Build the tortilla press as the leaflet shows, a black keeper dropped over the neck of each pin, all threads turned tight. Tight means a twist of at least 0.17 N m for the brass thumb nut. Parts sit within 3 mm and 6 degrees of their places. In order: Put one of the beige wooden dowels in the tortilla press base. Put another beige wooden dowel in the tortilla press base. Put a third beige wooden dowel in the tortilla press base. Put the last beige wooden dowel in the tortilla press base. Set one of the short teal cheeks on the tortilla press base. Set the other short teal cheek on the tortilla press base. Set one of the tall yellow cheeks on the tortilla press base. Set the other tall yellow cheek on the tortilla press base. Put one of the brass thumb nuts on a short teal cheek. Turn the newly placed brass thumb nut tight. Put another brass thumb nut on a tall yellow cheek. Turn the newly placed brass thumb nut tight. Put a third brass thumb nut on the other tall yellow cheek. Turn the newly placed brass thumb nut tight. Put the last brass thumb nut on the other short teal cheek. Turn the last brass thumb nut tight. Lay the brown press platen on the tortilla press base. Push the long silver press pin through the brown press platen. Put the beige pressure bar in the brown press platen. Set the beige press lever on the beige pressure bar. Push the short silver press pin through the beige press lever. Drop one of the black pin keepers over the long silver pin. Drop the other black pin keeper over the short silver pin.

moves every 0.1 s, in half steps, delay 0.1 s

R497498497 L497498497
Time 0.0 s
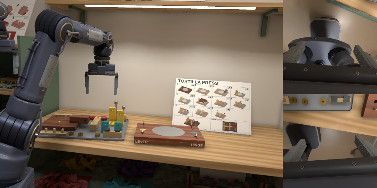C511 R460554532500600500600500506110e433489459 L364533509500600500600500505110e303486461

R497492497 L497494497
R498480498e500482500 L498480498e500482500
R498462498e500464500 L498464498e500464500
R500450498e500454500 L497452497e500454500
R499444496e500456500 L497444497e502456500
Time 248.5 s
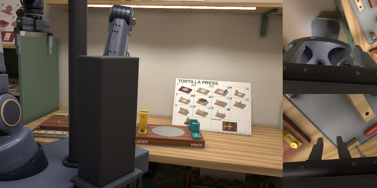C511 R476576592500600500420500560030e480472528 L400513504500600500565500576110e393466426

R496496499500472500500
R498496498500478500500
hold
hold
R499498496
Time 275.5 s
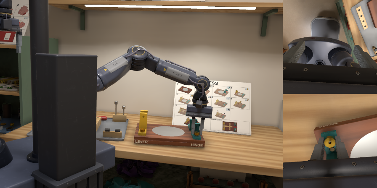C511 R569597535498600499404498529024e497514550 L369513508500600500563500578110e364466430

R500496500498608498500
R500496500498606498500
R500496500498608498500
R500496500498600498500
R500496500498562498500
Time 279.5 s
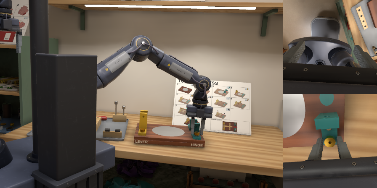C511 R569597536498600499600502504031e500503536 L369513508500600500563500578110e364466430

R498498498500396502500
R498500498500394502500e503498493
R500498498502418500500
R500498498502460500500
R500498498
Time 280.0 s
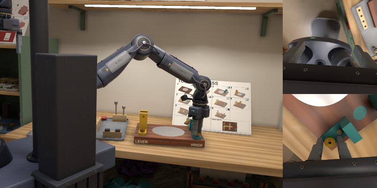C511 R569597536498600499563502578031e501502533 L369513508500600500563500578110e364465430

hold
R498498500500502500469
hold
hold
hold
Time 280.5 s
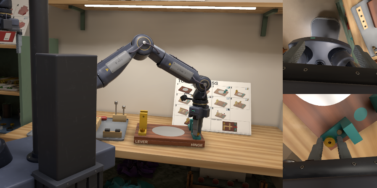C511 R569597536498600499563502578026e501502533 L369513508500600500563500578110e364465430

hold
hold
R500498498500522500500
R500498498500564498500
R500498498498596498500
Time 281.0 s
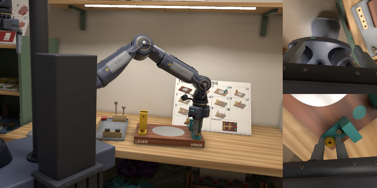C511 R569597536498600499572502570024e501502533 L369513508500600500563500578110e364465430

R500498498498604498500
R500498498498606498500
R498498498498608498500
R498498498498608498500
R498498498498604498500
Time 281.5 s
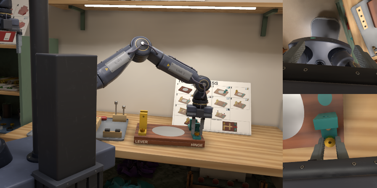C511 R569597536498600499598501480024e500504538 L369513508500600500563500578110e364465430

R500498498498606498500
R500498498498606498500
R500498498498606498500
R498498498498604498500
R498498498498606498500
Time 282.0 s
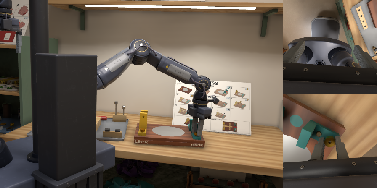C511 R569597536498600499538500407024e499507542 L369513508500600500563500578110e364465430

R498498498498606498500e494518522
R498498498498606498500
R498498498498608498500
R498498498498604500500
R498498498498608500500
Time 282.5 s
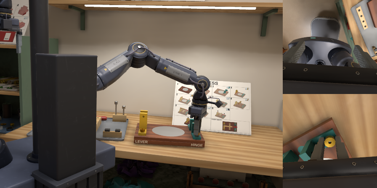C511 R569597535499600500445499417024e497510547 L369513508500600500563500578110e364466430

R498498498496608501500
R498498498498606500500
R498498498498606500500
R498498498498606500500
R498498498498608498500e498524519
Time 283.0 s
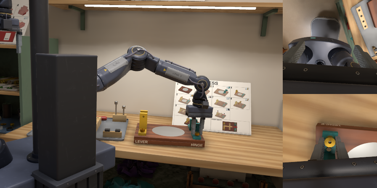C511 R569597535498600499400498500023e497514550 L369513508500600500563500578110e364466430

R498498498498608498500
R500498500498606498500
R500498498498606498500
R500498498498604498500
R500498498498606498500
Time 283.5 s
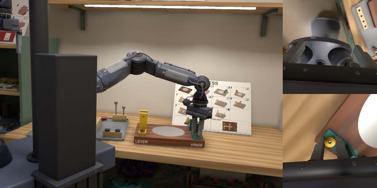C511 R569597535498600499445499583023e497519553 L369513508500600500563500578110e364466430

R500498498498584498500
R500498498498542498500
R500498498498510500500
hold
hold
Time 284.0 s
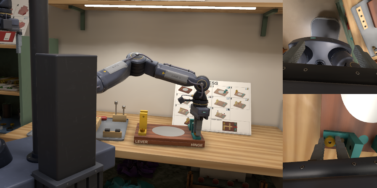C511 R569597536498600499489500599023e496521554 L369513508500600500563500578110e364466430

R500498498500500498510
R500498498500500498507
hold
hold
hold
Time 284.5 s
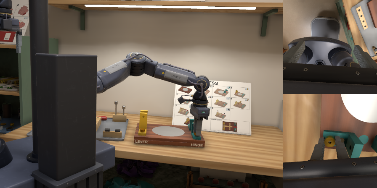C511 R569597536499600499489500599028e496521555 L369513508500600500563500578110e364466430

R498498498
hold
hold
R500500498500476502500
R500500498500434502500e503500497
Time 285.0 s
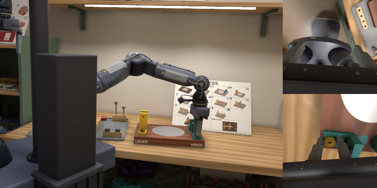C511 R569597536499600499487501599030e496521555 L369513508500600500563500578110e364466430

R500498498502406500500
R498498500502394500500
R498498498502392502500
R500498498502394502500
R500498498502396502500
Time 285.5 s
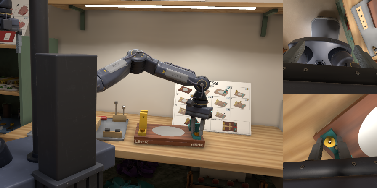C511 R569597535498600499415499553030e497518553 L369513508500600500563500578110e364465430

R498498498502392500500e500488492
R498500498502392500500
R498498500500396502500
R500498498500394502500
R500498498502394502500
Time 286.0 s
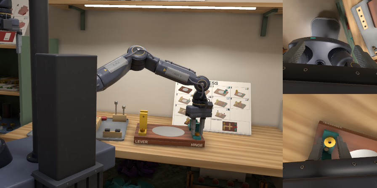C511 R569597536498600499409498459030e497514550 L369513508500600500563500578110e364466430

R498498498502394502500
R498498498502392502500
R500498498502392500500
R500498498502394500500
R500498498502394502500e504492489
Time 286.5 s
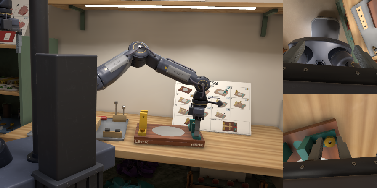C511 R569597535499600499483499401030e498509545 L369513508500600500563500578110e364466430

R498498498500392502500
R498498498500394502500
R498498500502396502500
R500498498502394502500
R500498498502392500500
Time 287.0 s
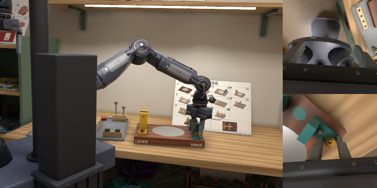C511 R569597536498600499573501431030e499506542 L369513508500600500563500578110e364465430

R500498498502394500500
R498498500502394502500
R500498498502394502500
R500498498502392500500
R498498498502394500500
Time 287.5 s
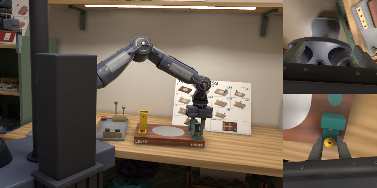C511 R569597535498600499598502522030e500503536 L369513508500600500563500578110e364465430

R498498498502394502500
R500498498500416502500
R500498500500458500500
hold
R498498498
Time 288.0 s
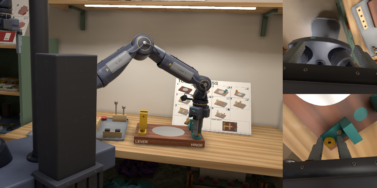C511 R569597536498600499562502578030e501502533 L369513508500600500563500578110e364465430

R498498498500500500469
hold
hold
hold
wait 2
R500500498500524500500
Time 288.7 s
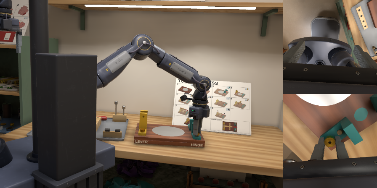C511 R569597536498600499562502578023e501501533 L369513508500600500563500578110e364465430

R500500498500566498500
R500500498500594498500
R500500498498604498500
R500500498498606498500
R500500498498606498500e493514524
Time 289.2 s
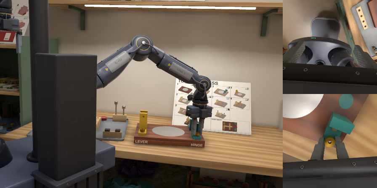C511 R569597536498600499596502529023e500503535 L369513508500600500563500578110e364465430

R498500498498608498500
R498498498498606498500
R498498498498606498500
R500498498498606498500
R500498498498604498500
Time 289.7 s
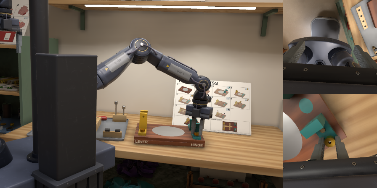C511 R569597536498600499577501436023e499506541 L369513508500600500563500578110e364466430

R498498498498608498500
R498498498498606498500
R498498498498608498500
R498498498498606498500
R498498498498604498500
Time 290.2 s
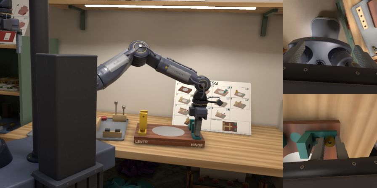C511 R569597536498600499489499401023e498509545 L369513508500600500563500578110e364466430

R498498498498604500500e496522521
R498498498498608500500
R498498498498606500500
R498498498498606500500
R498498498498606500500
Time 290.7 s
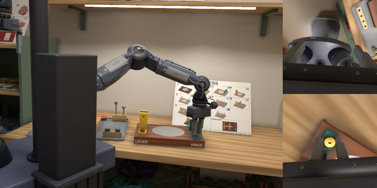C511 R569597535499600499412499453023e497513549 L369513508500600500563500578110e364465430

R498498498498606500500
R498498498498606498500
R498498500498604498500
R498498500498608498500
R500498498498606498500e499522513
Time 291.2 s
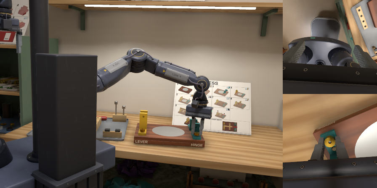C511 R569597535498600499412499547023e497517552 L369513508500600500563500578110e364465430

R500498498498606498500
R500498498498606498500
R500498498498582498500
R500498498498542498500
hold
